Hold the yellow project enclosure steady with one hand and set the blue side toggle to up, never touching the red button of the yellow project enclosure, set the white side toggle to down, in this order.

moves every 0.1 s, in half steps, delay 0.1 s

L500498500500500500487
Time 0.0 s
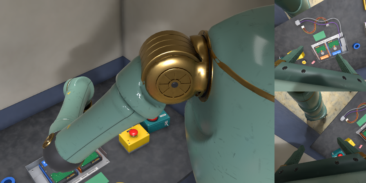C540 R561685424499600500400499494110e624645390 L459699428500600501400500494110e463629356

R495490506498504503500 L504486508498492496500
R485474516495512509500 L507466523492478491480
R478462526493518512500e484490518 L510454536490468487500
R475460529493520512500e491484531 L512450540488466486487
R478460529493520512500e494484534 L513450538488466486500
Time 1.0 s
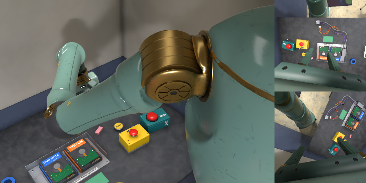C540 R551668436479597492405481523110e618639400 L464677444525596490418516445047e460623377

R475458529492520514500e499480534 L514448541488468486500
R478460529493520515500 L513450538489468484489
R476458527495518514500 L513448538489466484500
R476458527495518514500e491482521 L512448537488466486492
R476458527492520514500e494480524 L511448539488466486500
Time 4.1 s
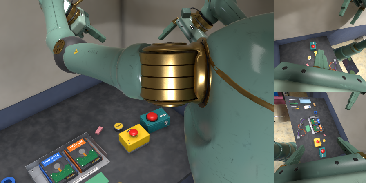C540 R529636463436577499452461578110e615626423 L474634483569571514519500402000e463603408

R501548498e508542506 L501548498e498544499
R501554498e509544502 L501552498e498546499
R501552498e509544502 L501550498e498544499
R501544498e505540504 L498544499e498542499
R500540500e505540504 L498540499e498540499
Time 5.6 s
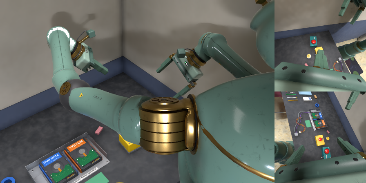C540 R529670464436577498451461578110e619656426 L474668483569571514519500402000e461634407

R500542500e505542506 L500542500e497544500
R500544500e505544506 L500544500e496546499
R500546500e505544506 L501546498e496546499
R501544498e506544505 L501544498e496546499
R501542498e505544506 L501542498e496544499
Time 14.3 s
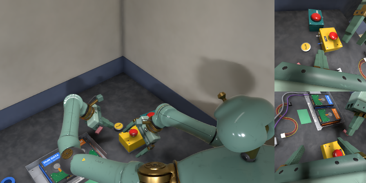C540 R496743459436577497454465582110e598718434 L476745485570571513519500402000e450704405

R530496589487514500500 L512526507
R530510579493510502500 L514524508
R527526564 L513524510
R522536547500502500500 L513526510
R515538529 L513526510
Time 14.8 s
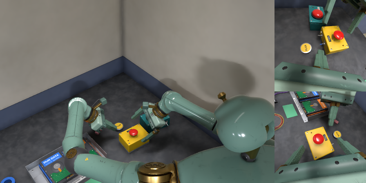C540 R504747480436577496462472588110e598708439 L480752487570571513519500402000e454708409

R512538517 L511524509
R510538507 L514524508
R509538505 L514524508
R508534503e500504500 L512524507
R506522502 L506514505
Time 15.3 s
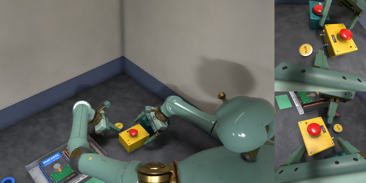C540 R506757483436577497462472588110e597710438 L483759490569571513519500402000e457711412

hold
hold
R498498499500500500494
hold
R500498500500500500494
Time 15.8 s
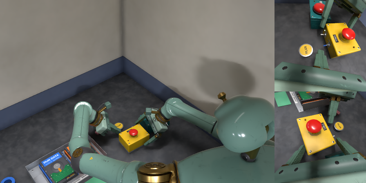C540 R506758483436577497462472588104e597709438 L483760490569571514520500402000e457712412

R501498498 L501500498
R501498498500500500494
hold
hold
hold
R501500498500500500494
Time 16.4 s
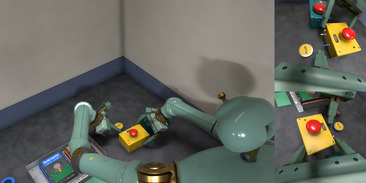C540 R507758483436577497462472588096e597709438 L483760490569571514520500402000e457712412

hold
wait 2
L513504500500502500500
L523512500
L527512498
L521506499
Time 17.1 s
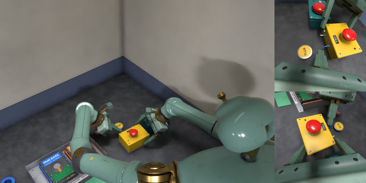C540 R507758483436577496462472588096e597709438 L486762490570571513518500402000e458713412

L513496500
L506488499
L501486498
L501486498
hold
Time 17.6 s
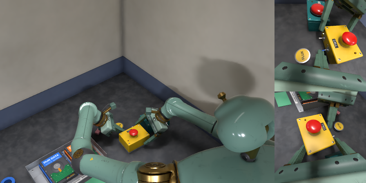C540 R507758483436577496462472588096e597709438 L488760490569571513519500402000e457713411

hold
hold
L493498500
L484498501
L480492503
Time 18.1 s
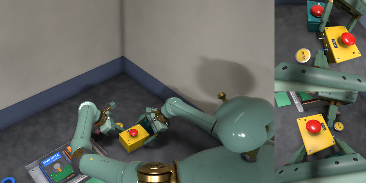C540 R507758483436577496462472588096e597709438 L487760490570571513519500402000e457712411

L484482505
L494468508
L511462511
L543468523
L568482533
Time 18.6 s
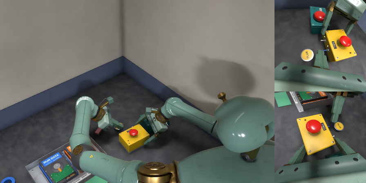C540 R507758483436577496462472588096e597709438 L488753494570571513519500402000e458709415

L561502522
L539514505
L518520496
L505518496
L501518498
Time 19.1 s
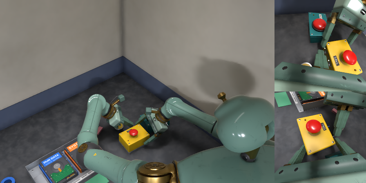C540 R507758483436577496462473588096e597709438 L498756496570571513519500402000e461712417

L498516499
R498500499 L498508499
L496496502
L488480506
L480470507
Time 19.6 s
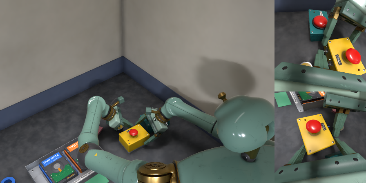C540 R507758483436577496462473588096e597709438 L496756497570571513519500402000e462712418

L470458507
L465454506
L475468503
L492486501
hold
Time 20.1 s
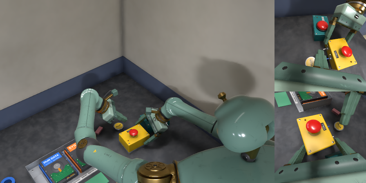C540 R507758483436577496462473588096e597709438 L490748498570571513519500402000e461707419

hold
R498500499502500501514
hold
hold
hold
R503496500 L498498499
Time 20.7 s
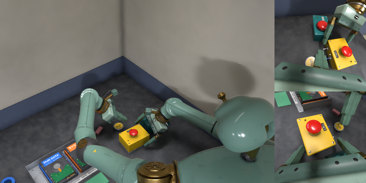C540 R506758483436577497462472588110e597710438 L490748498570571513519500402000e461707419

R500486497 L492490494
R497470498 L481480488500500500520
R492450494 L472466481
R489436489 L466458476500500500540
R483426482 L460454474500500500525
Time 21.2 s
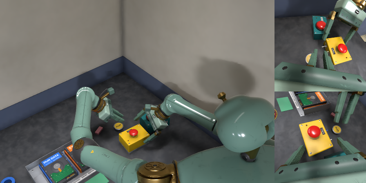C540 R505751482436577497462472588110e598709439 L486743495569571513519500402034e458706417

R481420478 L460456474500500500517
R485410481 L461458475
R490408490 L469462478
R495438496 L483476487
L494492495
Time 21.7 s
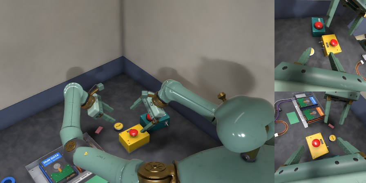C540 R502728479436577497462472588110e597699442 L476732489569571513519500402060e452700411

R500498500
hold
hold
hold
hold
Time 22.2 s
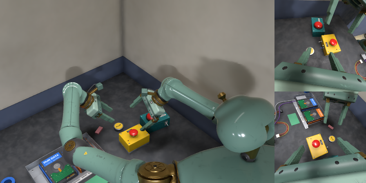C540 R502728479436577497462472588110e597699442 L476732489569571513519500402060e452700411

hold
hold
hold
hold
hold
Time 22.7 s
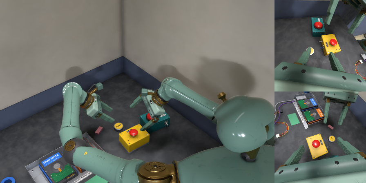C540 R502728479436577497462472588110e597699442 L476733489569571513519500402060e452700411

done
